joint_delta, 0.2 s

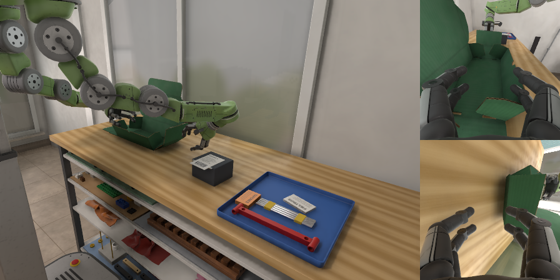R joints 30 29 36 20 95 -137 -63, 559 -282 69, 0 74 -67, 0 67 74, 55, tips 19 -35 146, 18 36 146, -18 35 147, -18 -35 146. L joints 23 15 42 18 121 -136 33, 537 141 93, 1 -97 -24, -100 -2 4, 82, tips 19 49 147, 18 -49 147, -18 -49 147, -18 49 147. Torso joints 726. Base. Camera -317 -994 508, 77 53 -36, 58 -81 3

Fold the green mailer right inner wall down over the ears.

R500501499500499501499501t500500500i500500500m500500500r500500500 L500502498499499501499501t500500500i500499500m500499500r500500500
